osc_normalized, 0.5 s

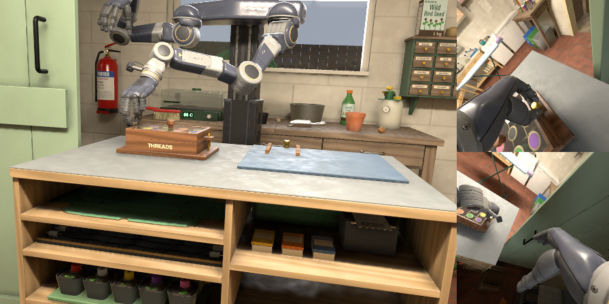R 403 -311 1279, 0 0 -100, 100 0 0, 96, tips 15 -12 123, 21 106 124, 4 106 125, -13 107 122, -28 104 102. L 629 -95 982, 2 0 -100, -100 9 -2, 11, tips 15 -32 124, 23 -57 125, 6 -57 124, -10 -43 56, -22 -42 51. Base. Camera 1576 576 1115, -92 -35 -18, -36 93 5

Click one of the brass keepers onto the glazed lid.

[0.003, -0.001, -0.001, 0.000, 0.000, 0.000, -1.00, 0.000, 0.000, 0.000, 0.000, 0.000, 0.000, 0.000, 0.000, 0.000, 0.000, 0.000, 0.000, 0.000, 0.000, 0.000, 0.003, -0.006, 0.078, 0.000, 0.000, 0.000, 1.00, 0.000, 0.000, 0.000, 0.000, 0.000, 0.000, 0.000, 0.000, 0.000, 0.000, 0.000, 0.000, 0.000, 0.000, 0.000, 0.000, 0.000, 0.000]
